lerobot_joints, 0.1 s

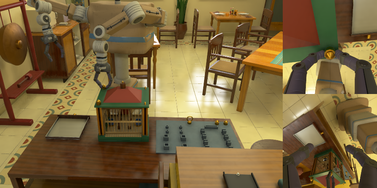R joints 132 60 -124 127 -66 20 -7, 325 -304 359, 6 24 -97, -96 26 0, 69, tips 0 -43 146, 0 42 147. L joints 108 -8 -127 81 -53 24 -77, 401 55 248, 0 0 -100, 21 -98 0, 17, tips 0 17 145, 0 -16 146. Torso joints 731. Base. Camera 1515 664 854, -84 -29 -47, -32 95 -1
{"right_j1.pos": 132.4, "right_j2.pos": 59.6, "right_j3.pos": -124.2, "right_j4.pos": 127.0, "right_j5.pos": -65.9, "right_j6.pos": 20.3, "right_j7.pos": -7.2, "right_grip.pos": 55, "right_thumb_x.pos": 0.0, "right_thumb_y.pos": -43.1, "right_thumb_z.pos": 146.2, "right_index_x.pos": 0.0, "right_index_y.pos": 42.5, "right_index_z.pos": 146.8, "left_j1.pos": 108.3, "left_j2.pos": -7.9, "left_j3.pos": -127.2, "left_j4.pos": 81.0, "left_j5.pos": -52.7, "left_j6.pos": 23.6, "left_j7.pos": -76.9, "left_grip.pos": 13, "left_thumb_x.pos": 0.0, "left_thumb_y.pos": 17.2, "left_thumb_z.pos": 145.3, "left_index_x.pos": 0.0, "left_index_y.pos": -16.1, "left_index_z.pos": 146.1, "t1.pos": 730.6, "forward.pos": 0.0, "left.pos": 0.0, "turn_left.pos": 0.0}

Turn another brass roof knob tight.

{"right_j1.pos": 132.4, "right_j2.pos": 59.5, "right_j3.pos": -124.2, "right_j4.pos": 127.0, "right_j5.pos": -65.8, "right_j6.pos": 20.3, "right_j7.pos": -7.2, "right_grip.pos": 55, "right_thumb_x.pos": 0.0, "right_thumb_y.pos": -43.4, "right_thumb_z.pos": 146.2, "right_index_x.pos": 0.0, "right_index_y.pos": 42.8, "right_index_z.pos": 146.8, "left_j1.pos": 108.4, "left_j2.pos": -8.0, "left_j3.pos": -127.3, "left_j4.pos": 80.8, "left_j5.pos": -52.6, "left_j6.pos": 24.1, "left_j7.pos": -77.9, "left_grip.pos": 1, "left_thumb_x.pos": 0.0, "left_thumb_y.pos": -5.9, "left_thumb_z.pos": 134.1, "left_index_x.pos": 0.0, "left_index_y.pos": 18.5, "left_index_z.pos": 127.1, "t1.pos": 730.7, "forward.pos": -0.1, "left.pos": 0.0, "turn_left.pos": 0.0}
